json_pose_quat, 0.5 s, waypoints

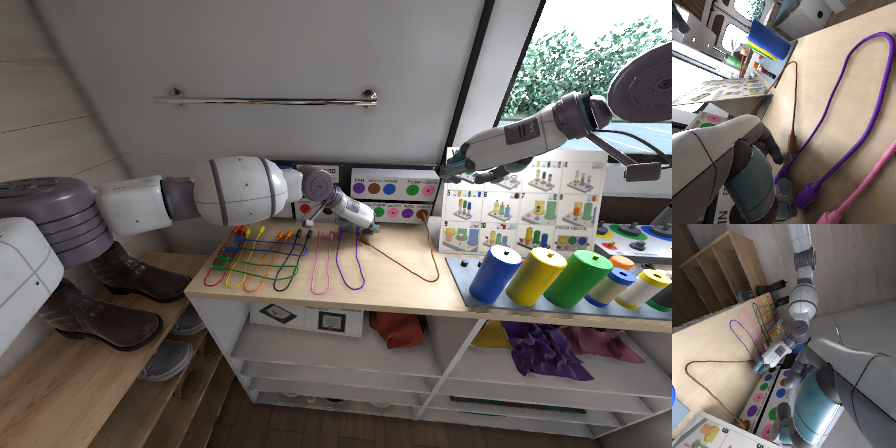R 708 -279 253, 64 -6 -77, 8 100 -1, 14, tips 24 34 133, 26 82 135, 9 54 93. L 849 -72 8, 48 -9 -87, 18 98 0, 13, tips 24 -34 133, 26 -82 135, 9 -54 93. Base. Head 0 35. Camera 263 0 454, 81 0 -58, 0 -100 0
{"right": {"position": [0.708, -0.279, 0.253], "rotation": [0.341, 0.036, 0.939, -0.018], "gripper": 0.014, "thumb": [0.024, 0.034, 0.133], "index": [0.026, 0.082, 0.135], "middle": [0.009, 0.054, 0.093]}, "left": {"position": [0.849, -0.072, 0.008], "rotation": [0.251, 0.090, 0.964, -0.024], "gripper": 0.013, "thumb": [0.024, -0.034, 0.133], "index": [0.026, -0.082, 0.135], "middle": [0.009, -0.054, 0.093]}, "base": [0.000, 0.000, 0.000], "head": [-0.002, 0.619]}

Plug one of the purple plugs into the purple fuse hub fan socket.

{"right": {"thumb": [0.025, 0.034, 0.133], "middle": [0.009, 0.055, 0.094]}, "left": {"position": [0.850, -0.072, -0.002], "rotation": [0.091, 0.089, 0.992, -0.012], "index": [0.025, -0.082, 0.136]}}
